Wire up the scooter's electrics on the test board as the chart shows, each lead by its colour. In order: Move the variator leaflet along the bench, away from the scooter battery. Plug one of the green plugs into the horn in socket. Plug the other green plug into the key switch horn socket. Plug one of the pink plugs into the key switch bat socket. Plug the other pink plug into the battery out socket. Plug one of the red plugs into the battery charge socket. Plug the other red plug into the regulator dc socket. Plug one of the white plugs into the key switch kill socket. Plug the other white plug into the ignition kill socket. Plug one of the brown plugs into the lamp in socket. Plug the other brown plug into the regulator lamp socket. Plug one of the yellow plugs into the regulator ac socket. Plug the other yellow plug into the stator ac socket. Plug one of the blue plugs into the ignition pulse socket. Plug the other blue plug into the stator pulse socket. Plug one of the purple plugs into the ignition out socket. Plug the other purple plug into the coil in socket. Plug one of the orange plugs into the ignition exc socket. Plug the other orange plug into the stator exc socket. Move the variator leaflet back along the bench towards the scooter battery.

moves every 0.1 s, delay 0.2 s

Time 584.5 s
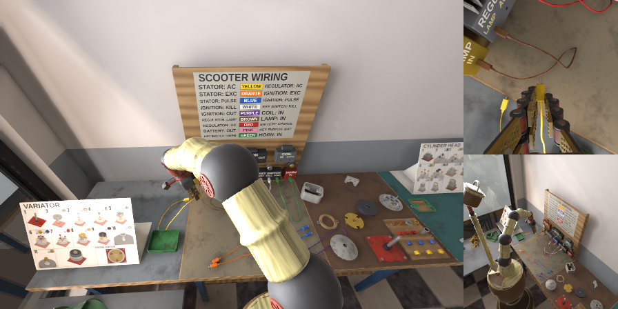C540 R459682385517598513563500422011e505558305

R523498502500479500500
R523500507500480500500
R522502511500480499500
R522504513500480499500
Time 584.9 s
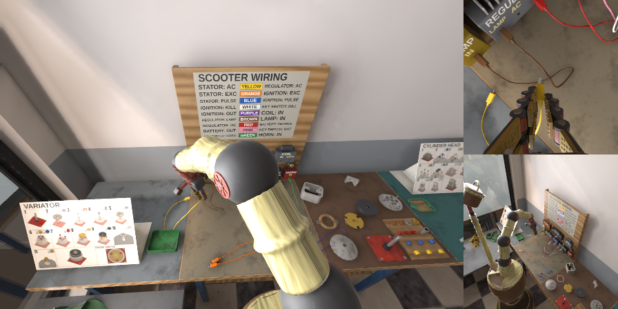C540 R468681385512598517582500443011e511554303

R521504514500479500500
R521504514501479500500
R521503514501479500500
R521504514501480500500
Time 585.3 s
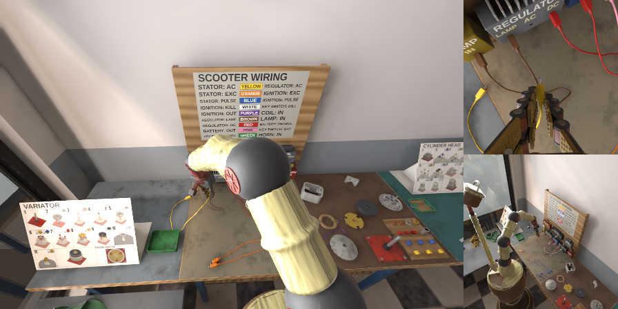C540 R477683391507598520596499472011e516554304

R519504516500481500500
R517506517500483500500
R512508521500488500500
R508509522501492500500
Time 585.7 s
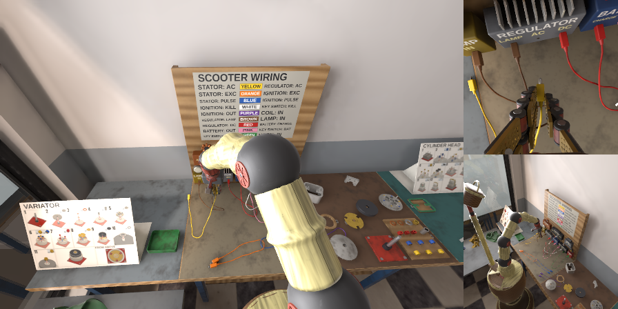C540 R483685397502598522600499496011e519555308

R504510522
R502508520
R500505515
R500503509
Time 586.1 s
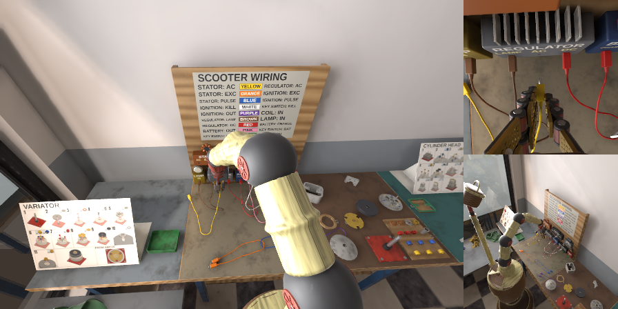C541 R486690406500598522600499506011e519559314

R501500504
hold
hold
hold
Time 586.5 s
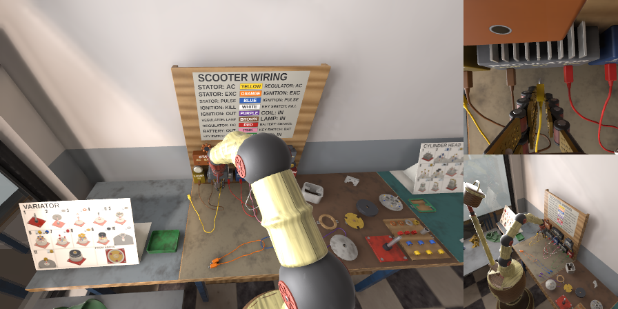C541 R485691409500597522600499505011e518561316

R501499499
R501499501500499500500
R501499505500498500500
R501499508500498500500
